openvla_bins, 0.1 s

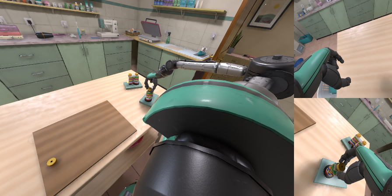R 22 -65 667, -11 77 63, -78 -46 42, 24, tips 15 27 124, 24 66 126, 6 67 125, -10 43 56, -22 42 51. L -606 242 55, 1 61 79, 87 39 -31, 31, tips 15 -15 124, 15 -79 125, 6 -44 74, -10 -40 66, -21 -39 60. Base. Head -61 36. Camera 1294, 12 -76 -63

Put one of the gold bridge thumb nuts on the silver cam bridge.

128 128 128 132 103 107 78 128 128 128 128 128 128 128 127 128 128 128 128 128 128 128 128 128 128 128 128 128 83 128 128 128 128 128 128 128 128 128 128 128 128 128 128 128 128 128 128 128 128
